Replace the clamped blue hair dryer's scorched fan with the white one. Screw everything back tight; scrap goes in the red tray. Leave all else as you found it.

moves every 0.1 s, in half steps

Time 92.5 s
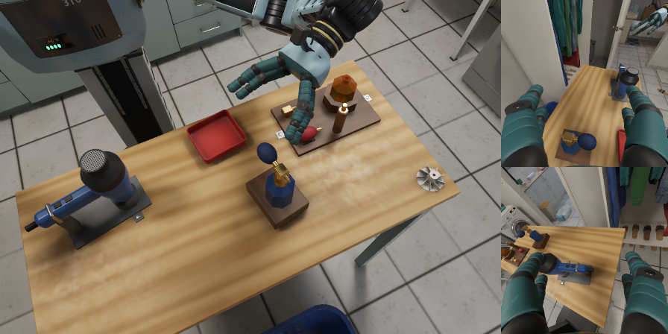C562 R351629310571560463436534431112t519434631i519566631m481566631r481434631e276648373 L499621338435543438431499572112t519566631i519434631m481434631r481566631e510644427

R499500502 L499498502
R499494502 L499494502
R499482502e500482500 L499482502e500484500
R499464502e500464500 L498464503e500466500
R498446503e498448499 L499446504e500448500
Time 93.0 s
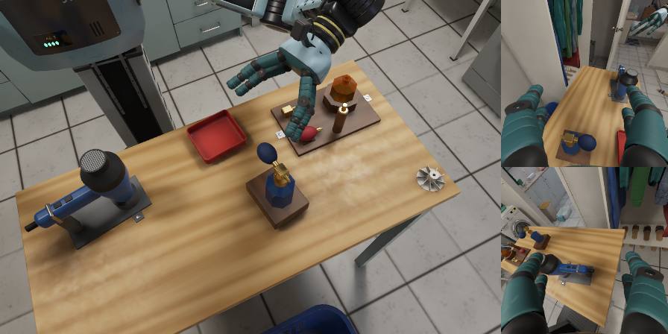C562 R351625310571560463436534431112t519434631i519566631m481566631r481434631e276645373 L499617338435543438431499572112t519566631i519434631m481434631r481566631e510642427

R499434504e496436495 L499434504e501440496
R499436504e498438496 L500436503e501440496
R499440502e500440497 L499440502e500442497
R499442502e500442500 L499442502e501444498
R499444502e500444500 L499442502e500444500
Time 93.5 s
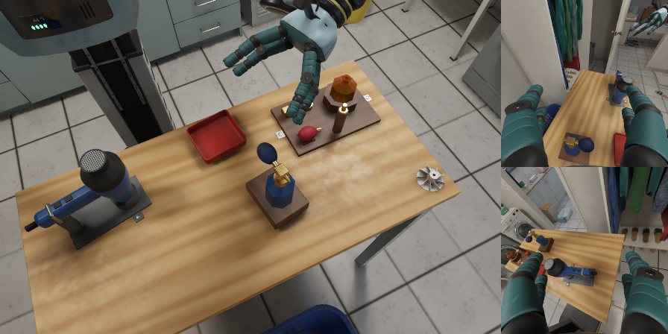C562 R351612310571560463436534431112t519434631i519566631m481566631r481434631e276633372 L499605338435543438431499572112t519566631i519434631m481434631r481566631e510630427

R499444502e500444500 L498444503e500446500
R499454502e502452504 L498452503e499450502
R499468502e504466505 L499468502e498464503
Re502482504
hold
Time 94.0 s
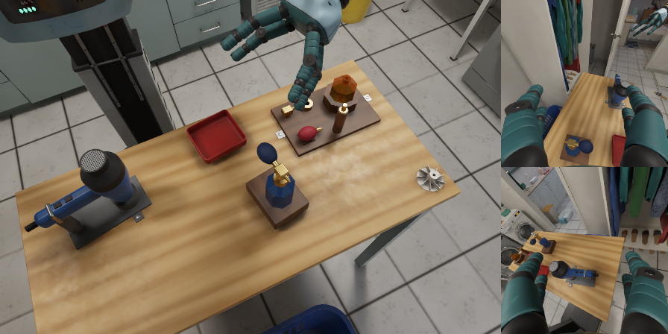C562 R351605310571560463436534431112t519434631i519566631m481566631r481434631e276624373 L499597338435543438431499572112t519566631i519434631m481434631r481566631e510621427

hold
hold
B498503495
B492512484
B484525468
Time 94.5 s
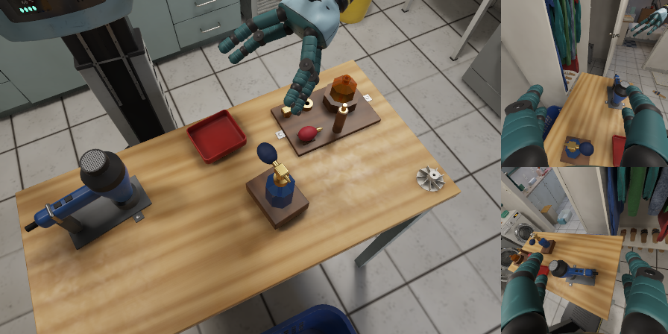C562 R349605312570560461434535434112t519434631i519566631m481566631r481434631e276624377 L497597336433544440433499574112t519566631i519434631m481434631r481566631e511621427

B478537453
B473546442
B470551436
L503502502 B469553433
B471552435
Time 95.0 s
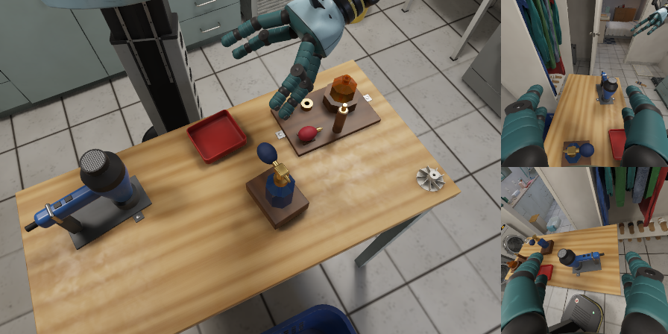C562 R346604346560559446420534450112t519434631i519566631m481566631r481434631e287624420 L496597336421543456451499587112t519566631i519434631m481434631r481566631e527620420

R498502496 B474546441
B478537452
B484526465
B491514482
hold
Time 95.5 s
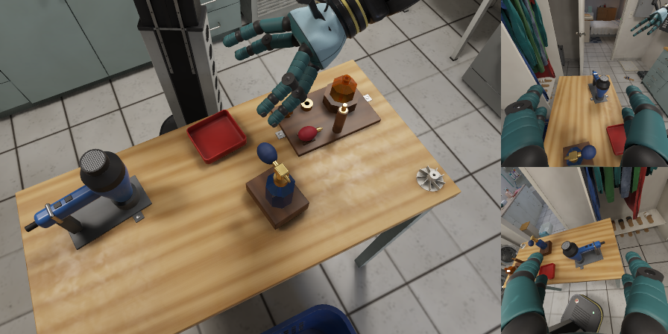C562 R347604365552560439414534461112t519434631i519566631m481566631r481434631e300624450 L495597335416543467463499593112t519566631i519434631m481434631r481566631e537620413

hold
hold
hold
hold
hold
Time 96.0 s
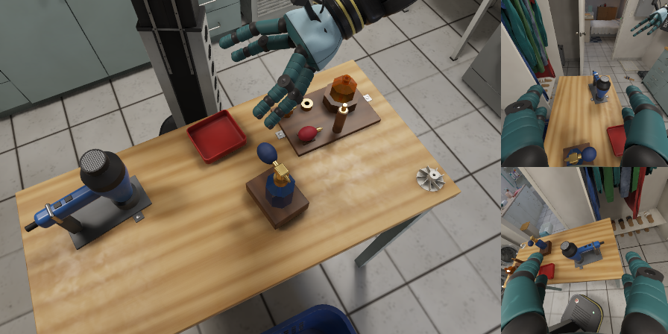C562 R346605364552560439415534460112t519434631i519566631m481566631r481434631e300624450 L494597335416543467463499593112t519566631i519434631m481434631r481566631e537621413

hold
hold
hold
L496500502
L487508498500504500500
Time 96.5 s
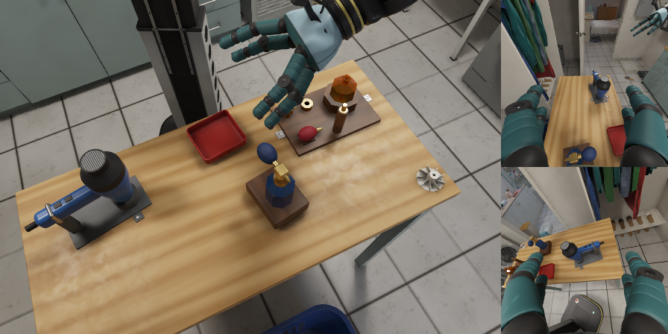C562 R346605363552560439415534461112t519434631i519566631m481566631r481434631e300624450 L493597334416543467463499593112t519566631i519434631m481434631r481566631e537621413

L468524489503510500500
L439542475504518498500
L403558467506526495500
L367570462505536489500
L329576470503546482500
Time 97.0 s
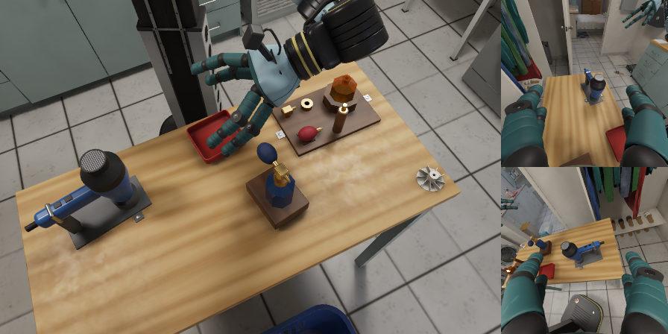C562 R346605364552560439415534461112t519434631i519566631m481566631r481434631e300624450 L476608329413547483479496598112t519566631i519434631m481434631r481566631e531623404

L298578482500554473500e407492400
L278578499494562464500e395472396
L274576519488566452500e384454398
L285576534479568440500e373438406
L311574543472566433500e372420417
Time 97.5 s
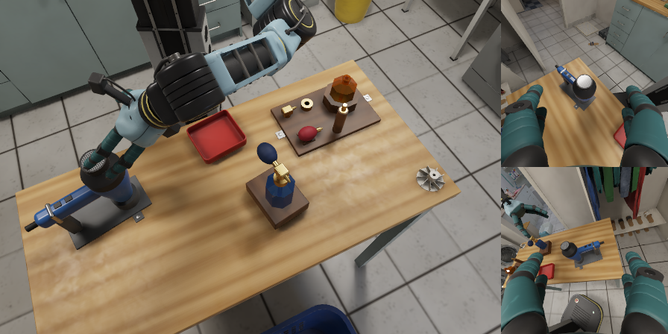C562 R346605363552560439415534461112t519434631i519566631m481566631r481434631e300624450 L432625330432572517525501597112t519566631i519434631m481434631r481566631e509617384

L346568542465562425500e372412434
L388560532461556425500e379408452
L426548520458550428500e387414468
L458536507459540433500e409420483
L481522496464530444500e423432494
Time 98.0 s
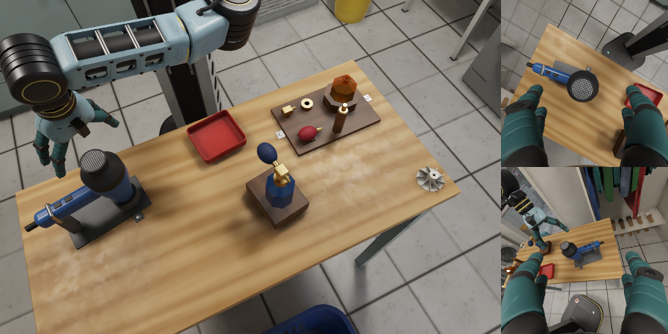C562 R346605364552560439415534461112t519434631i519566631m481566631r481434631e300624450 L413637335483598510560502580112t519566631i519434631m481434631r481566631e485600374

L494512491470522456500e444444499
L500504493481514471500
L502500497489506485500
hold
hold
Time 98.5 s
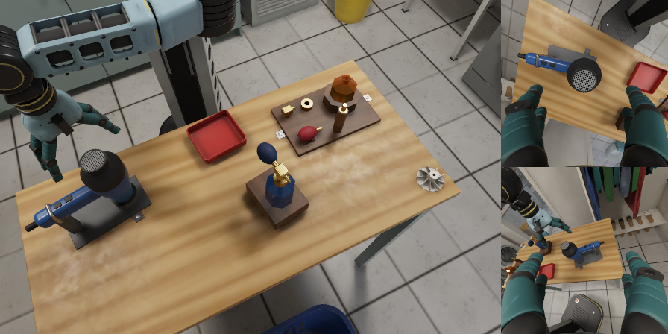C562 R346605364552560439415534460112t519434631i519566631m481566631r481434631e300624450 L412639333500600500566500575112t519566631i519434631m481434631r481566631e477593373

hold
hold
hold
L504498505
L505498506
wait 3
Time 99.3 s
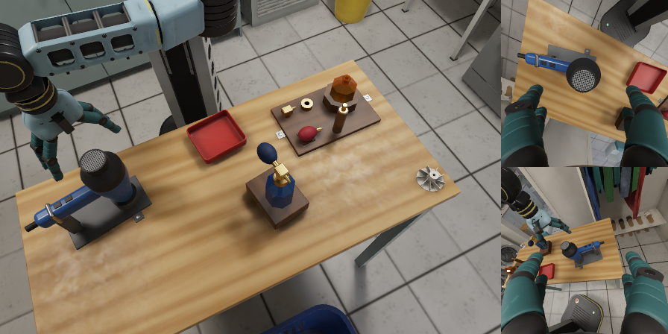C562 R346605364552560439415534460112t519434631i519566631m481566631r481434631e300624450 L413638333500600500566500575112t519566631i519434631m481434631r481566631e478593373

hold
L495516506t500488500i500512500m500512500r500488500
L490536510
L489556512t500489500i500511500m500511500r500489500
L493566510t500489499i500511499m500511499r500490499
L498566506t500489500i500511500m500511500r500489500
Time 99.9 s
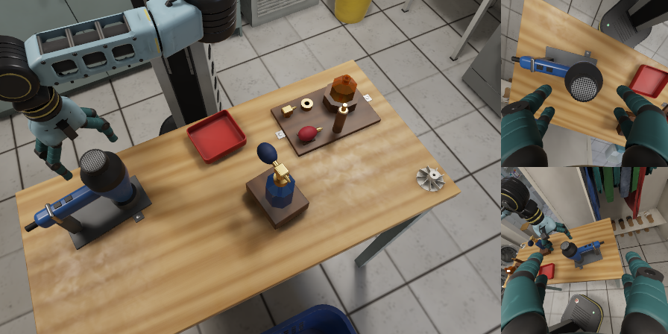C562 R346605364552560439415534461112t519434631i519566631m481566631r481434631e300624450 L411646335501600500566500575087t519551631i519448631m481448631r481552631e477596373

L502562504t500489500i500511500m500511500r500489500
L502550504t500495500i500505500m500505500r500495500
L503540502t500497500i500505500m500505500r500496500
L503524502t500497500i500504500m500505500r500496500
Lt500488499i500518499m500518499r500482499
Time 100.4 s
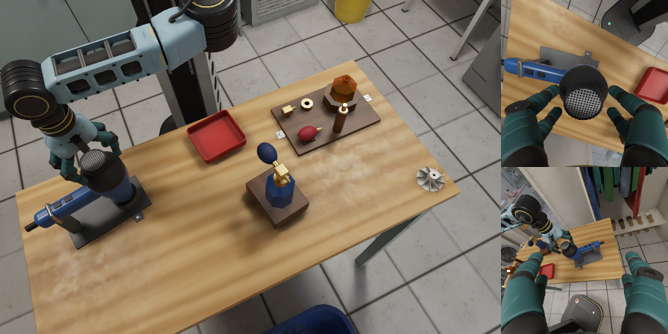C562 R346605364552560439415534460112t519434631i519566631m481566631r481434631e300624450 L411656335500600500566500575066t519541631i519458631m481459631r481542631e477601374

Lt500495500i500507500m500506500r500493500
Lt500496500m500503500
Lt500489500i500510500m500510500r500490500
Lt500494500i500509499m500509499r500491499
Lt500482495i500530491m500529491r500470491
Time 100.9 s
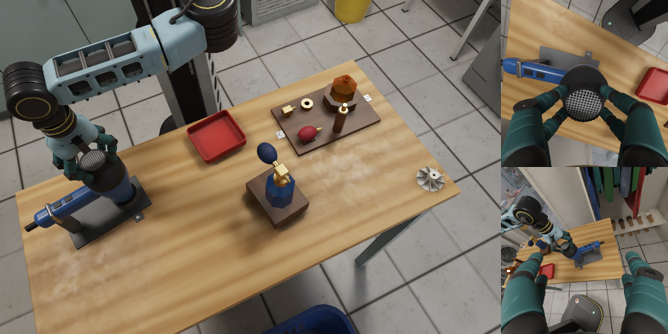C562 R346605364552560439415534461112t519434631i519566631m481566631r481434631e300624450 L411657335500600500566500575042t519528631i519470631m481471631r481528631e477601374

Lt500470486i500547474m500547474r500456475
L502498504t500461478i500556458m500555459r500447460
Lt499463480i500555459m500553460r500448461
Lt499468484i500552465m500549467r500452468
Lt498465481i500554459m500552461r500449462
Li500555459
hold
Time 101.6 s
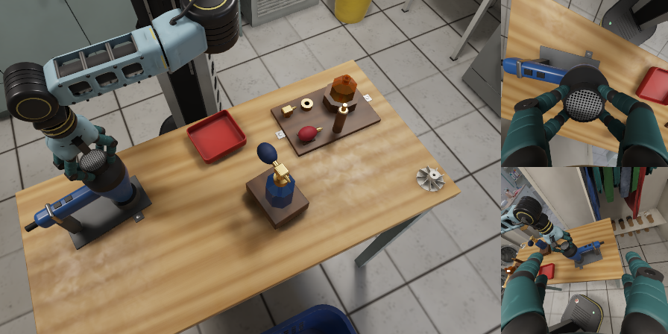C562 R346605363552560439415534460112t519434631i519566631m481566631r481434631e300624450 L411657335500600500566500575036t520525629i519473631m481474630r481525630e477601374

hold
L502496504500484500500
L502496504500466500500
L502496504500442500500
L502496504500418500500
L502496504502394501500
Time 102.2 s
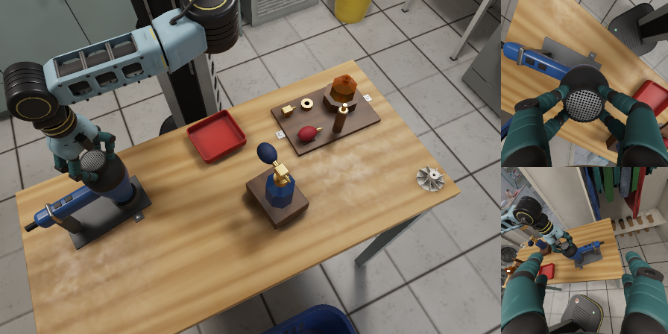C562 R346605364552560439415534461112t519434631i519566631m481566631r481434631e300624450 L411657335500600500544500590036t519525629i519473631m481474630r481525630e477601374

L501496506502374501500
L501496506500364500500
L501496506500360500500t499468484i500551465m500549466r500452468
L501496506500360500500t499465481i500554459m500553460r500449462
L499496504500360500500
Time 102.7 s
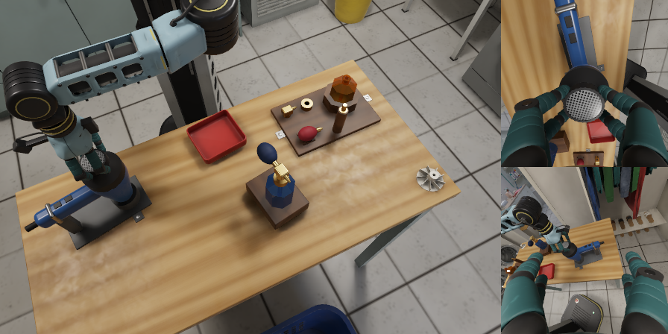C562 R346605363552560439415534461112t519434631i519566631m481566631r481434631e300624450 L410657335500600500453500588036t520525629i519473631m481474630r481525630e477602374

L499496504500360500500
L499496504500360500500
L499496504499360502500
L500496503499360502500e494514501
L500496503499360502500
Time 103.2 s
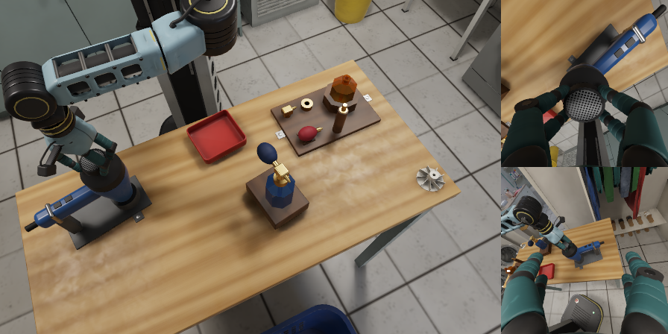C562 R346605363552560439415534460112t519434631i519566631m481566631r481434631e300624450 L410657335500600500400500508036t520525629i519473631m481474630r481525630e477603374

L500496503500360500500
L500496503500360500500
L500496503500360500500
L502496501499360502500
L502496501499360502500t498467483i501552462m501550464r501451465
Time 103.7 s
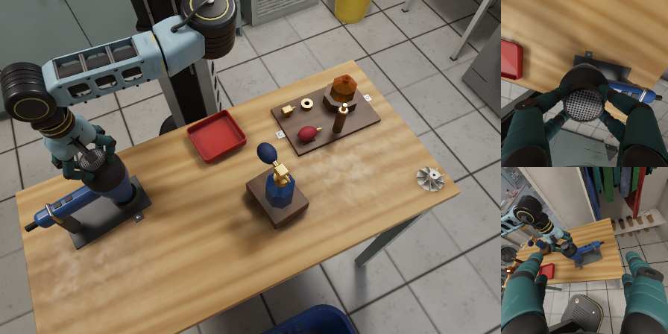C562 R346605363552560439415534461112t519434631i519566631m481566631r481434631e300624450 L410657335500600501440501420036t520525629i519473631m481474630r481525630e476605374

L502496501498360499500t498471488i501548470m501546472r501455473
L502496501500360500500t499479493i501538482m501536483r501466484
L503496502500360500500t500492498i500514496m500513496r500487496
L503496502500366500500t500501500i500499500m500499500r500501500
L503496502500404500500t500502500i500497500m500497500r500502500
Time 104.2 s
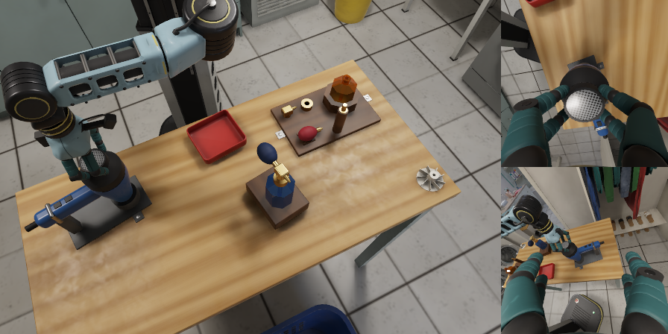C562 R346605364552560439415534460112t519434631i519566631m481566631r481434631e300624450 L410657334500600500535500406039t520527630i519471631m481473631r481527630e476607374

L503496502500448500500t500504500i500495500m500496500r500504500
Lt499505500i500495500m500494500r500506500
L503498502500504500500t499506501m500495500r500506500
L500500503500548500500t499503501i500498500
L500500503500594500500t499501501r500502501
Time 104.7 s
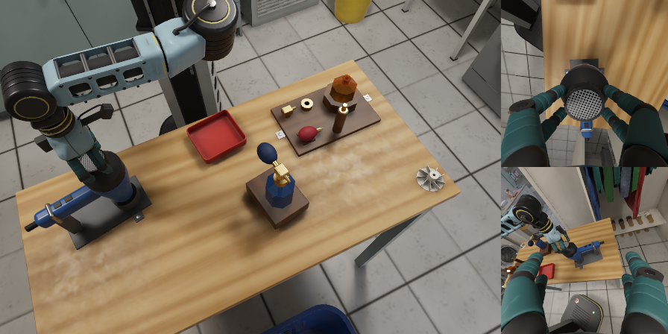C562 R346605364552560439415534460112t519434631i519566631m481566631r481434631e300624450 L410656334500600500549500413052t519534631i519466631m481466631r481534630e476607374

L500500503500630500500
L502498504500646500500
L502498504500652500500
L502498504499652502500
L502498504499652502500
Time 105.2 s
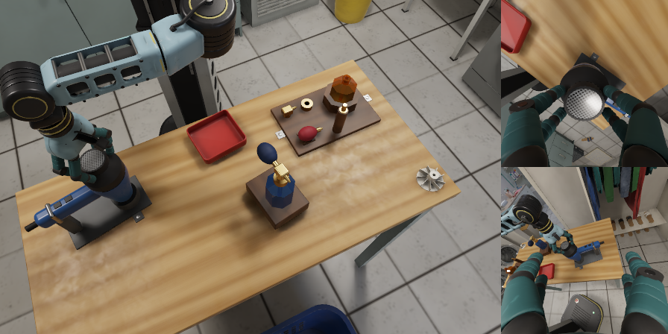C562 R346605364552560439415534460112t519434631i519566631m481566631r481434631e300624450 L410656335500600500453500412052t519534631i519466631m481466631r481534631e476605374

L504500505500652500500
L504498505500652500500
L503498502500652500500
L503498502499652502500
L503498502499652502500
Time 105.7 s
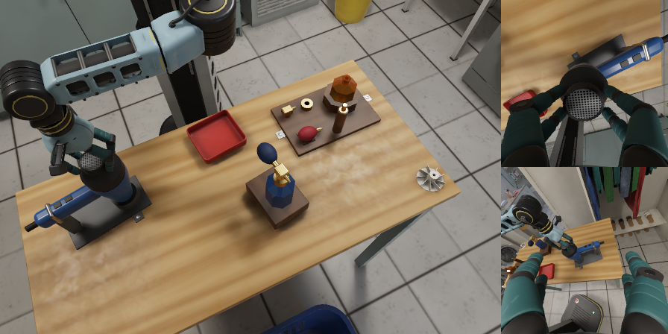C562 R346605364552560439415534460112t519434631i519566631m481566631r481434631e300624450 L410656335500600500400500501052t519534631i519466631m481466631r481534631e476603374

L505500504500652500500
L505500504500652500500
L505498504500652500500
L504498501502652501500
L504498501500652500500
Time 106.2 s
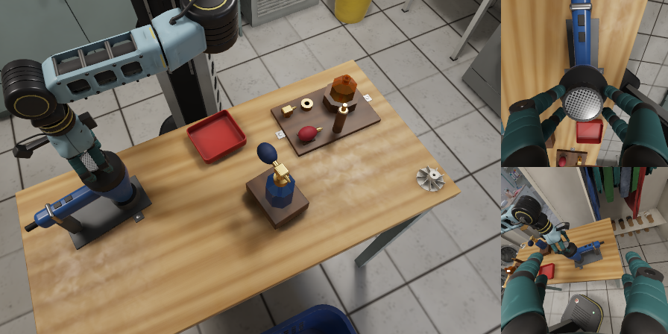C562 R346605364552560439415534460112t519434631i519566631m481566631r481434631e300624450 L410656335500600500455500589052t519534631i519466631m481466631r481534631e477601374

L503500500500644500500t500495500i500505500m500505500r500495500
L503498500500604500500
Lt500495500i500505500r500495500
L502498501t500495500i500505500m500504500r500495500
Lt500499500i500505500m500504500r500495500
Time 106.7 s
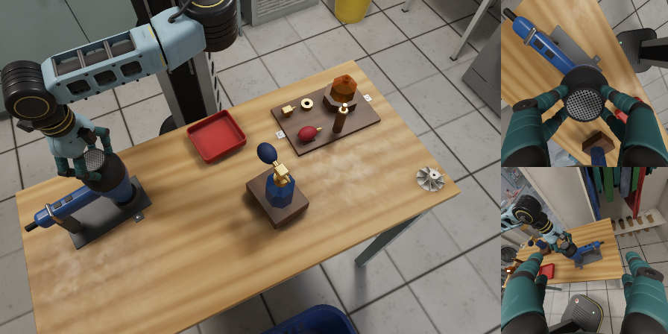C562 R346605364552560439415534460112t519434631i519566631m481566631r481434631e300624450 L410656335500600500520500598042t519528631i519470631m481470631r481529631e477601374

Lt500499500i500501500m500501500r500499500
Lt500484495i500523493m500523493r500476492
Lt500470487i500542479m500542480r500457478
Lt500467484i500547473m500546474r500453472
Lt499474490i500539481m500538482r500461481
Lt499479492i500534485m500533486r500467485
L502498501500476500500t499477492i500536484m500535485r500465484
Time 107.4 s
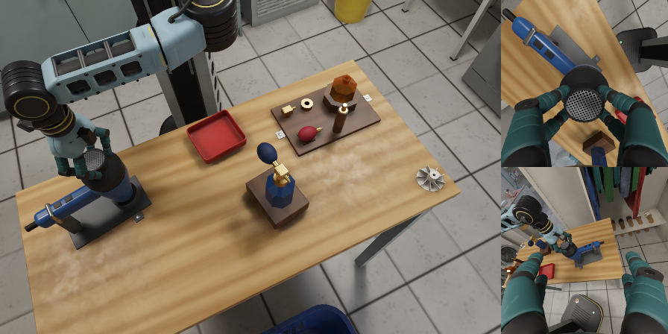C562 R346605364552560439415534460112t519434631i519566631m481566631r481434631e300624450 L410657335500600500520500598036t519525630i519473631m481473630r481526631e477601374

L502498501500434500500t499483495i500528489m500528490r500472489
L502498501500394500500i500527490m500527490r500473490e496510502
L502498501500370500500t499481494i500530488m500530488r500470488
L502498501500362500500t499479493i500533486m500533487r500467486
L502498501499360502500t499478492i500534485m500534485r500466485
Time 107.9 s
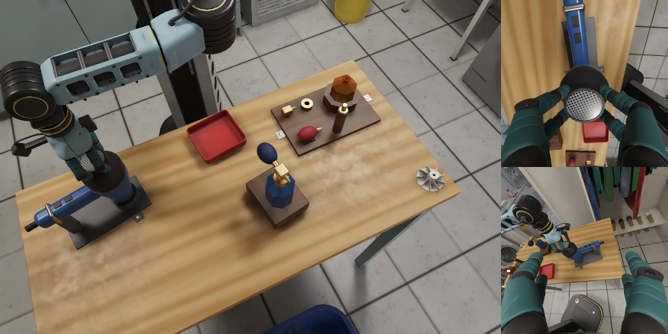C562 R346605364552560439415534460112t519434631i519566631m481566631r481434631e300624450 L410656335501600500445500584036t519526630i519473631m481473630r481526631e476602374

L503498500499358502500
L504498501499358502500m500533486
L504498501500358500500
L504498501500360500500
L504498501500360500500
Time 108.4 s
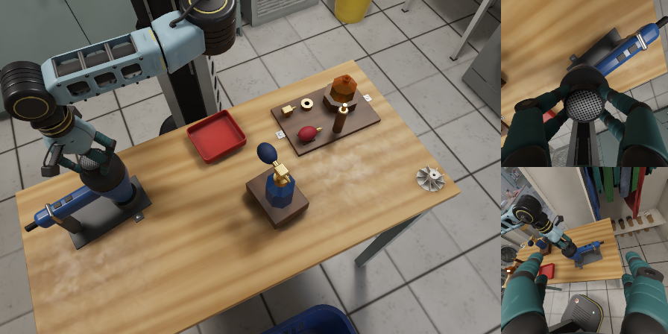C562 R346605364552560439415534461112t519434631i519566631m481566631r481434631e300624450 L410656335500600500400500498036t519526630i519473631m481473630r481526631e476603374

L504498501500360500500
L504498501500360500500
L504498501500360500500
L504498501498360499500
L505498504498358499500
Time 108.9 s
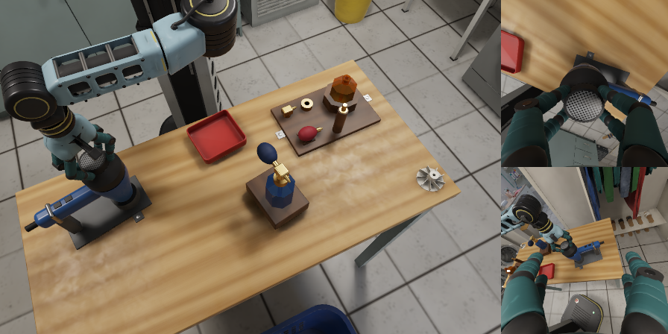C562 R346605364552560439415534460112t519434631i519566631m481566631r481434631e300624450 L410656334500600500448500414036t519525630i519473631m481473630r481526631e477604374

L505498504498358499500t500479493i500533486r500467486e496514502
L505498504500358500500
L505498504500360500500
L505496504500360500500
L505498504500360500500t499489497i500518495m500517495r500482495
